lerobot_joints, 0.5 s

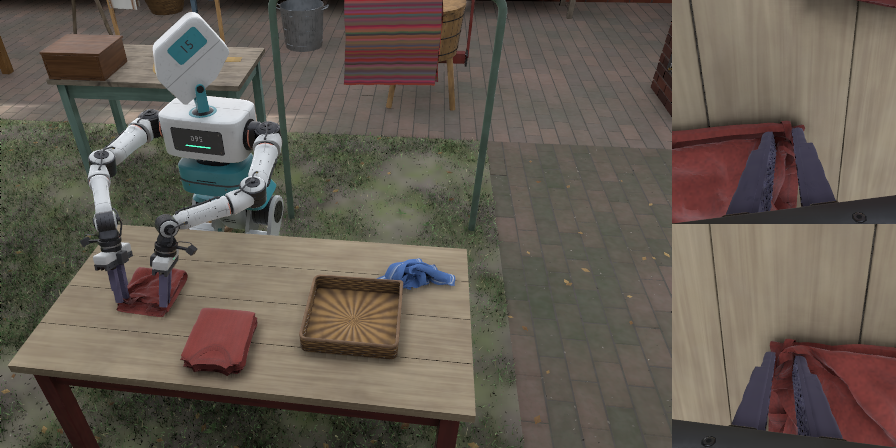R joints 90 6 -101 44 -87 64 129, 686 -56 820, 30 14 -94, -95 3 -30, 20. L joints 82 14 -83 58 71 -74 -31, 669 89 819, 32 -7 -94, 92 25 30, 20. Torso joints 279. Base. Camera 1780 1004 2106, -76 -23 -60, -27 96 -3
{"right_j1.pos": 90.2, "right_j2.pos": 6.4, "right_j3.pos": -100.9, "right_j4.pos": 44.1, "right_j5.pos": -86.5, "right_j6.pos": 63.8, "right_j7.pos": 128.8, "right_grip.pos": 16, "left_j1.pos": 82.3, "left_j2.pos": 14.1, "left_j3.pos": -83.1, "left_j4.pos": 57.7, "left_j5.pos": 70.6, "left_j6.pos": -73.8, "left_j7.pos": -31.3, "left_grip.pos": 15, "t1.pos": 278.7, "forward.pos": 0.0, "left.pos": 0.0, "turn_left.pos": 0.0}

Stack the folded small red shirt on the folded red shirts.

{"right_j1.pos": 88.9, "right_j2.pos": -5.5, "right_j3.pos": -97.5, "right_j4.pos": 18.5, "right_j5.pos": -82.8, "right_j6.pos": 67.5, "right_j7.pos": 114.1, "right_grip.pos": 23, "left_j1.pos": 84.2, "left_j2.pos": 8.6, "left_j3.pos": -81.3, "left_j4.pos": 44.6, "left_j5.pos": 72.5, "left_j6.pos": -73.8, "left_j7.pos": -39.5, "left_grip.pos": 23, "t1.pos": 278.7, "forward.pos": 0.0, "left.pos": 0.1, "turn_left.pos": 0.0}
